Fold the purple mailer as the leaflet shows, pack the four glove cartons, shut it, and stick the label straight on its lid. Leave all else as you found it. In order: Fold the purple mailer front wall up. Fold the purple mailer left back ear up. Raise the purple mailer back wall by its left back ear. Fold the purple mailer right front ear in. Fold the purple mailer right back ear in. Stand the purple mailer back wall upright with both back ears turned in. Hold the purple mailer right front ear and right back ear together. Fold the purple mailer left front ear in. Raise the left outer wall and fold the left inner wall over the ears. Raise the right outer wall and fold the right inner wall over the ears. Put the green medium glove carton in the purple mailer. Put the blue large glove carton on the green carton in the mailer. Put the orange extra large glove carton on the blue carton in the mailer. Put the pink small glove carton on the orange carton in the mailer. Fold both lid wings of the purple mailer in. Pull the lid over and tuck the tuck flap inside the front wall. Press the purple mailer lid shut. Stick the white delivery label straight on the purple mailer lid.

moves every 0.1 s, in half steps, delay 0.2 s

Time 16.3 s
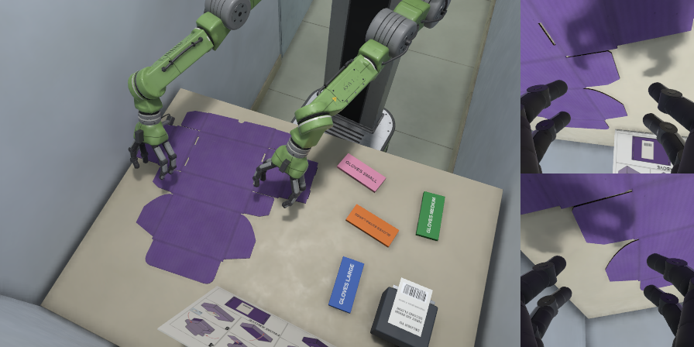C562 R404753391486586451587488453080t518451647i518548647m482548647r482452647e465687478 L492752369459585468579515440080t518548646i518452647m482452647r482548647e569689446

R513534509 L504536510
R515518509e511526507 L507520512
R522512512t500501500e508518505 L509510514e509544511
R528510518e523534518 L510510515e507538507
R533510526502502499500e533544529 L512510511502502499500e509516506
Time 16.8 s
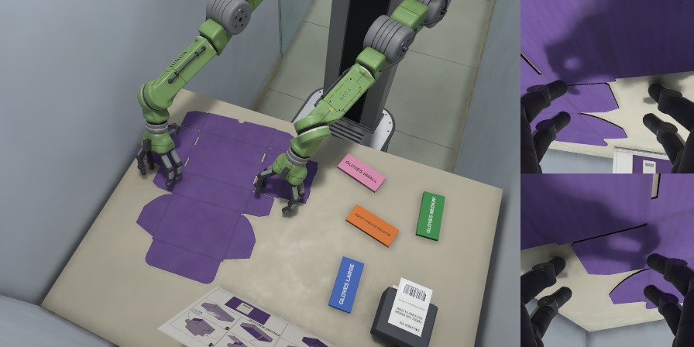C562 R405764392485585450587488453081t518451647i518548647m482548647r482452647e466692479 L492764371459585467579515440080t518548646i518452647m482452647r482548647e569694447

R538510533501504497500t502502500e537548536 L515510505
R542508540e538544542 L521508499503502501500t502500501e503504498
R545508545501504497500t502502500 L523508495503504501500t502502501
R549508547501506497500 L523508492501504502500t502504501
R550508549500506496500 L523510492501504502500t502507500
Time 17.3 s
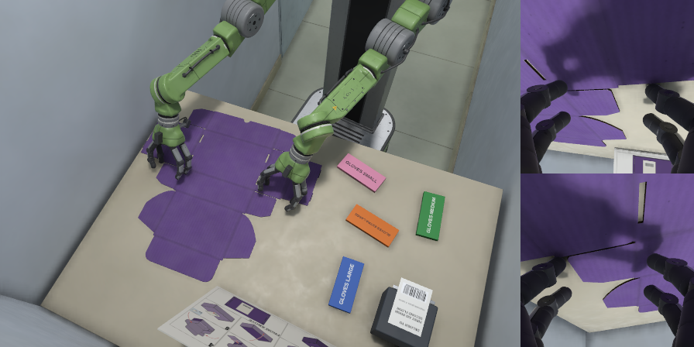C562 R413764399483585451587489451080t518452647i518548647m482548647r482452647e475702487 L494764372459585468578514438076t518545646i518452647m482452647r482548647e572698449

R549508547500504496500 L523510492503504501500t501508500
R548510545501504497500 L521510492503504501500t501510500
R548510543501506497500 L519510493503504501500t501510500
R546508542 L517510494503504501500t501511500
R541508538500504496500 L517510497503504501500
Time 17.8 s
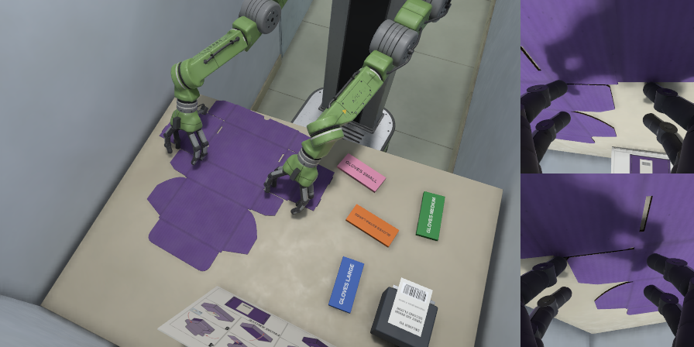C562 R424764411481585451585489448079t518452646i518548647m482548647r482452647e487712499 L499764370457585469575515435075t519543647i518452647m482452647r482548647e574699448

R535508532 L515510498t501510500
R523510518t502501500 L511512498502502499500t501510500
R511510507 L507512500
R507510503502502496500 Lt500509499
hold
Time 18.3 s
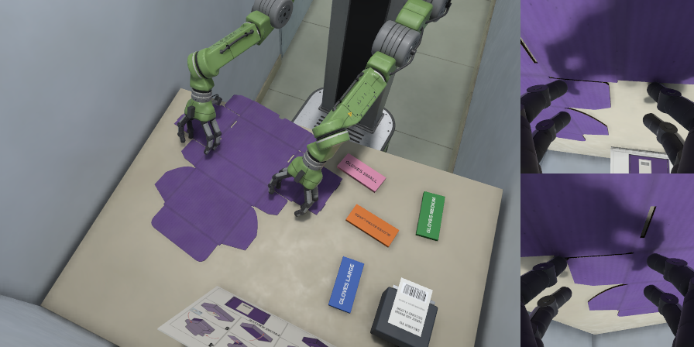C562 R433764419480585452583489446079t518452646i518548647m482548647r482452647e495716508 L501764368457585471573514433079t519547647i518452647m482452647r482548647e575699447

hold
R499486503500498496500t501503501i500498500m500498500r500502500 L499490498t500502500i500502500m500502500r500498500
R499466506501494497500t500508494i500492494m500492494r500508494 L495472496503502501500t500493496i500508494m500508494r500492494
R510450508502488499500t499511489i500489489m500489489r500511489 L488466500t500485491i500512489m500512489r500488489
R532450517503480498500t499511487i500488485m500488485r500512485 L490474514501504497500t500487491i500513485m500513485r500487485
